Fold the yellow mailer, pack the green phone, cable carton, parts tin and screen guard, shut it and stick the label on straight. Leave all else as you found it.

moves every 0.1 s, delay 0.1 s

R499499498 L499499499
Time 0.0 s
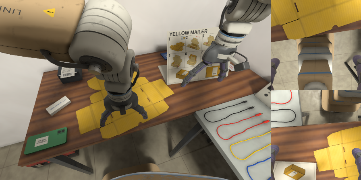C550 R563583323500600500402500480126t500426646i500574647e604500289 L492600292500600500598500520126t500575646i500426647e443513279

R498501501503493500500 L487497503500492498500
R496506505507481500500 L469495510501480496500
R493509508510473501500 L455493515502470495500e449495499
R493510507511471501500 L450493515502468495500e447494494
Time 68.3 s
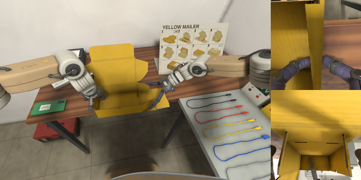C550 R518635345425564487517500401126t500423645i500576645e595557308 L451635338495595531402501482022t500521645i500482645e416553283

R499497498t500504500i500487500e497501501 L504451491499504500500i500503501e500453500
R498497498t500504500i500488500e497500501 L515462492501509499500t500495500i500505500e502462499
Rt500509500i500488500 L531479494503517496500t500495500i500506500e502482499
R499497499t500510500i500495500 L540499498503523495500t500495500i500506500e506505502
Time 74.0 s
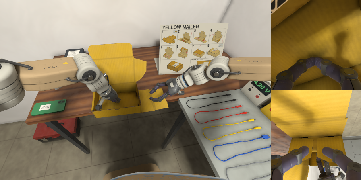C550 R524628340425566506492499400022t500480646i500519647e611552301 L473639339512595528406502535000t500504644i500495646e427550285

R528505474486544508500 L500509496t500476484i500537473
R519505479488536509500 Lt500471480i500542466
R511507483490530509500
R508508484490527508500
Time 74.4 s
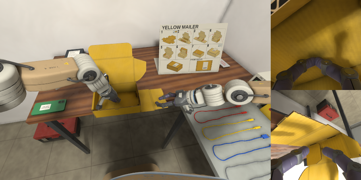C550 R533630333429561535443479421022t500480646i500519647e625558288 L473639340512595529406501535000t500504644i500495645e427551286

R509508483490528508500e506510488 Li500542466
R509507483490528508500
R509507484491527507500
R509507484491527507500
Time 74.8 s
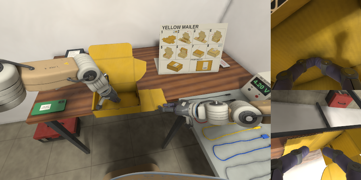C550 R537634327440561552421461453022t500480646i500519647e628562282 L473639340512595528406502535000t500504644i500495645e427551286

R506505487493520505500
hold
R499499499500502501500
hold
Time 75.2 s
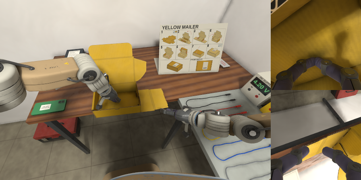C550 R540636323449562560415454475022t500480646i500519647e628568280 L473639340512595528406502535000t500504644i500495645e427551286

hold
R498513501501501501500 L499509496
R497528503501502502500 L499510496
R497536505501502502500 L499510495
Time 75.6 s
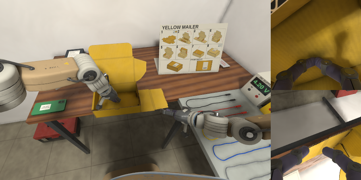C550 R540640324449561561415453476022t500480646i500519647e627569280 L473639340512595529406502535000t500504644i500495645e427551286

R497532507501503502500
R494524516e484514510 L499511495
R492510523500501501500e486504514
R493487518e497491511
